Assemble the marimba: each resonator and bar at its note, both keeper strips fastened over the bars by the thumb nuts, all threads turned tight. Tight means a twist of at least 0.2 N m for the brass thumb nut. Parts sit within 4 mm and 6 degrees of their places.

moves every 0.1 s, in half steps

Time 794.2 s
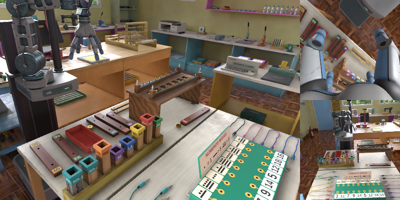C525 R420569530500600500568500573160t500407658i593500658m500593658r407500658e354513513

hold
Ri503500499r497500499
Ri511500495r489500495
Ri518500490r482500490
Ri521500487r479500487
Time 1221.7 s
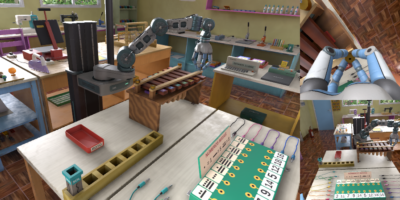C525 R589594577500600500585500448022t500480657i520500657m500521657r479500657e517534571

R500502500500564500500m501486493r515500492
R500500500500596500500t500509496i484500492m501486493r516500492
R500500500500606500500t500510496i482500491m501483492r518500491
R499500497501606498500t500511495i480500489m501481490r520500489
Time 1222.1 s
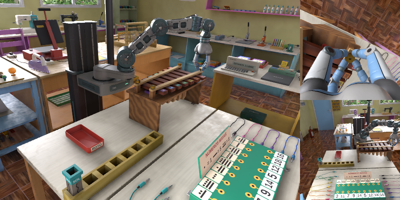C525 R589594578500600500542500409022t500480657i520500657m500521657r479500657e517535572

R500500500501606498500t500512495i479500489m501480490r521500489e499494497
R500498500500608500500m501481490
R500498500500608500500m501481490
R498500499500608500500m501481490e500504496
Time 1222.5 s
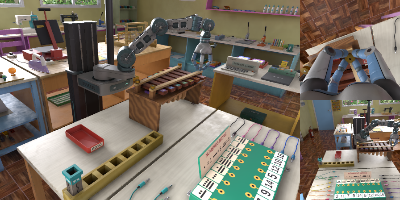C525 R589594578500600500466500406022t500480657i520500657m500521657r479500657e517534572

R499500497500608500500t500512494m501481490e502518485
R500500500500606500500m501481490
R500500500500606500500m501481490
R500500500500584500500m501481490
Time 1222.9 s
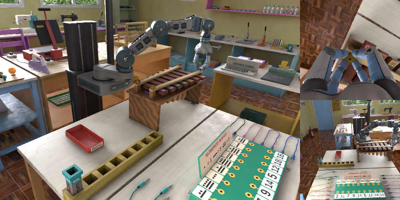C525 R589594577500600500410500457022t500480657i520500657m500521657r479500657e518537571

R497502501500542500500m501481490
R497500501m501481490
Rm501481490
Rm501481490
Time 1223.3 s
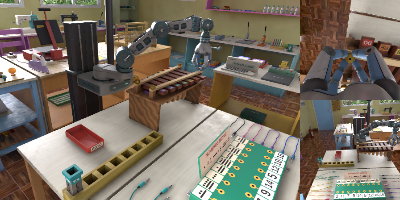C525 R589594577500600500403500475022t500480657i520500657m500521657r479500657e518538572

R500500500500500500500m501480490
Rm501480490
R498500499500498500500t500506497i489500495m501490495r511500495
R498500499500492500500t500499500i500500499m500500499r501500500e501502506
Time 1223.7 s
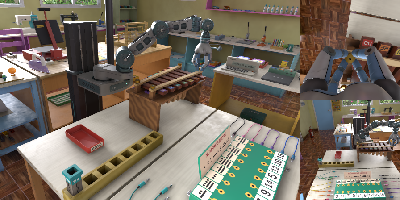C525 R589594577500600500403500474023t500480657i521500657m500521657r479500657e518538572

R498500499500466500500t500498500i502500500m500502500r498500500e501502503
R500500500500426500500t500496500i504500500m500504500r496500500
R501500498500398500500i503500500m500504500
R500500500500388500500r497500500e497512470
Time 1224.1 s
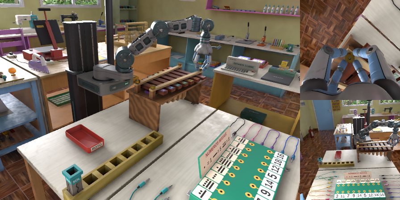C525 R589595577500600500432500427031t500476657i525500657m500526657r475500657e518538571

R500498500500386500500t500498500i502500500m500501500
R499496497500386500500t500498500i502500500
R501500498500386500500m500500501r499500500
R499504502500386500500
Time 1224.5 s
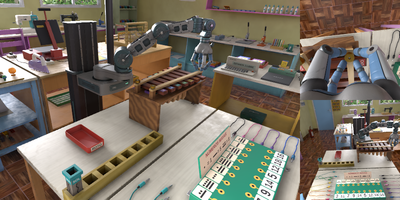C525 R589594577500600499509499400034t500474657i526500657m500526657r474500658e519540566

R497502501500386500500
R499500497502386501500
R500500500502386501500
R498500503500386500500
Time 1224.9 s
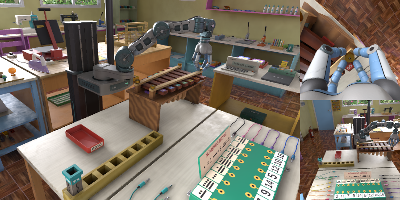C525 R589594578500600500580500440034t500473657i527500657m500527658r473500658e520538566

R499500497500386500500
R500502496500386500500m500501500
R501502503500386500500e512498515
R499500502499386502500
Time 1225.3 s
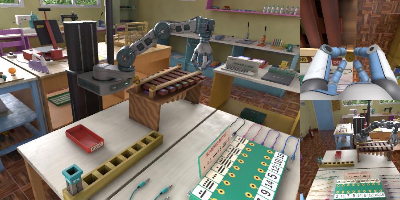C525 R589594577501600500598499518035t500473657i527500657m500527658r473500658e522539566

R497500501499386502500
R498500499500386500500
R499500497500386500500
R500500500500386500500
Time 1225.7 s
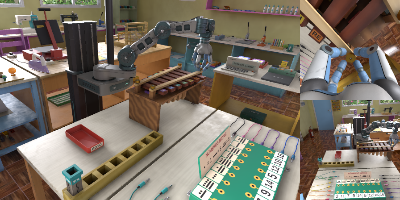C525 R589595577500600501552499585035t500473657i527500657m500527658r473500658e523538569

R501500503499386502500
R501498498500386500500
R500498500500386500500
R500498500498386499500
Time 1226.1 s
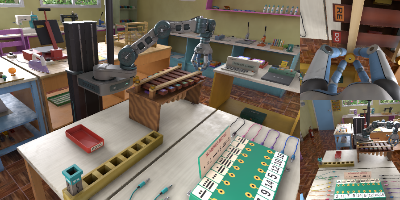C525 R588595577499600501473499596035t500473657i527500657m500527658r473500658e522538570

R500498500498384499500
R501500498500384500500
R500500500500386500500
R500500500500386500500
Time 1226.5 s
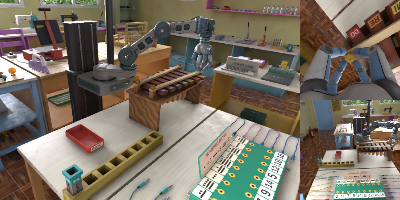C525 R588595577500600500410500544035t500473657i527500657m500527658r473500658e523538571

R501500498500410500500
R500498500500454500500
R500498500
hold
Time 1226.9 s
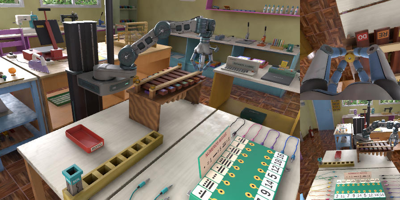C525 R589594577500600500401500515035t500473657i527500657m500527658r473500658e523538571

hold
R500500500500506500500t500504500i495500500m500494500r505500500
R500500500500518500500
R500500500500554500500t500504500m500494500r505500500
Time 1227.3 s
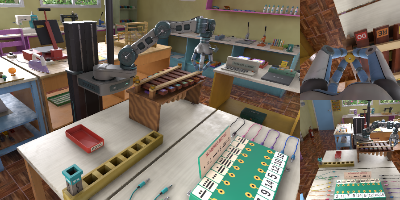C525 R589595577499600500403500525027t500477657i523500657m500523658r476500658e523538571

R500500500501590498500t500505500i495500500m500494500r501500500
R500500500501610498500i495500500m500499499
R500500500500614500500t500501500i499500500m500497499r502500499
R500500500500616500500t500504497i493500496m500488494r511500495
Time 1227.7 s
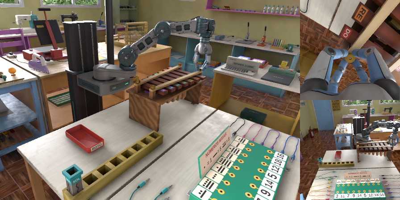C525 R589594577500600500449500586024t500479658i521500658m500522658r478500658e523538570

R499500502500616500500t500509495i485500492m500480491r518500492e500498504
R500500500500616500500t500513493i479500488m500476487r521500489
R500498500500616500500r520500490
R500498500500614500500m500478488r519500490
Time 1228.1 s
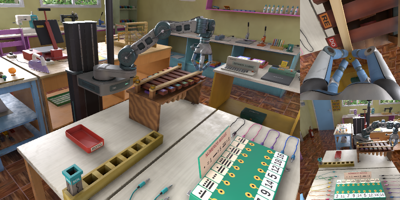C525 R589595577500600500530500596021t500481656i520500657m500520658r480500657e523539570

R500498500500614500500
R500498500500614500500
R500498500501616498500
R500498500501616498500
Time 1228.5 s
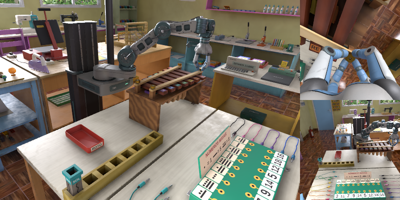C525 R589595577500600500591500542021t500480656i520500657m500520658r480500657e523539569

R501498498500616500500
R501498498500614500500
R501498498501614498500
R501498498501616498500
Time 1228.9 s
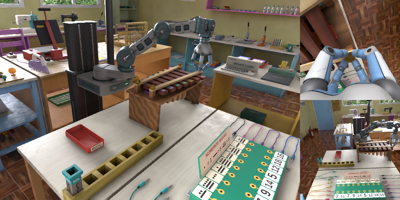C525 R589595577500600500592500462021t500480656i520500657m500520657r480500657e521539567

R501498498500616500500
R501498498500616500500
R501498498501614498500
R501498498501614498500i480501489m501478488
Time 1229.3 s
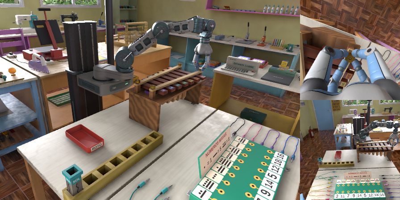C525 R589595578500600500534500406021t500480656i520500657m500520657r480500657e519538566

R501498498500614500500i480501489m501478488e498502499
R501496498500614500500i480501489m501478488
R499498497500614500500i480501489m502478488e497506501
R499496497498616499500i480501489m502478488r519501490e496512500
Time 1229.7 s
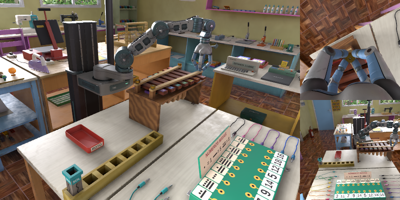C525 R589595578500600500453500412021t500480656i520500657m500520657r480500657e518538567

R501496498500616500500i480501489m502478488
R501496498500614500500i480501489m502478488
R498496499500606500500i480501489m502478488r519501490e503496533
R498498499500568500500i480501489m502478488r519501491
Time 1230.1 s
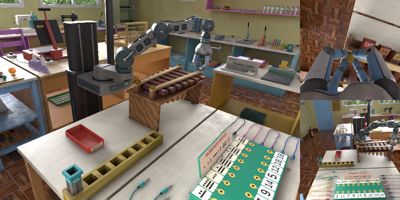C525 R589595577499600501404499471021t500481656i520500657m500520658r480500657e519540570

Ri480501489m502478488r519501490
Rt500511495i480501489m502478488r519501490
Ri480501489m502477488r519501490
Ri480501489m502477487r519501490
